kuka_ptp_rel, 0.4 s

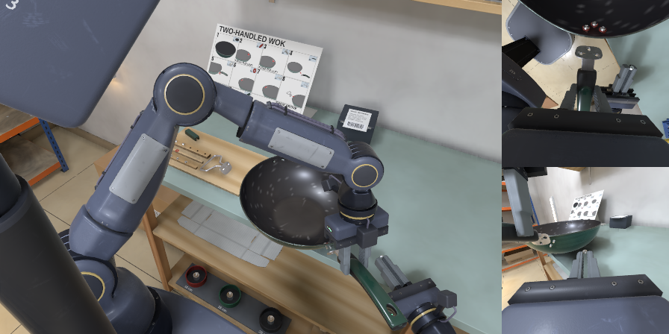R joints 96 97 80 111 -31 33 91, 465 -235 61, 63 78 -3, 78 -63 0, 7. L joints -30 56 24 79 -19 62 -70, 380 -183 128, -18 -22 -96, 77 -63 0, 31. Torso joints 526. Base. Camera -63 -209 746, 63 39 -67, 52 -85 0

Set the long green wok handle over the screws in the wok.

R: PTP_REL {A1 0.06, A2 -0.14, A3 0.16, A4 -0.06, A5 0.14, A6 0.18, A7 0.05}
R: GRIP(4.5)
L: GRIP(1.2)
